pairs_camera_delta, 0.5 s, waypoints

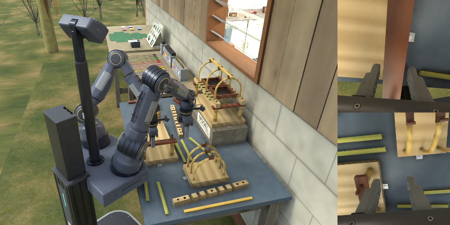R 89 109 1529, -1 87 50, 24 48 -84, 41. L -95 173 1617, -1 87 49, 24 48 -84, 42. Base. Camera 1093, 1 -87 -50

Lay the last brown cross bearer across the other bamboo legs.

R: position x=+0 y=+0 z=+0 rotation rx=-0.1 ry=+0.0 rz=+0.0 | L: position x=+1 y=-60 z=-34 rotation rx=+0.1 ry=+0.0 rz=+0.0 | base forward=+0 left=+0 turn_left=+0.0
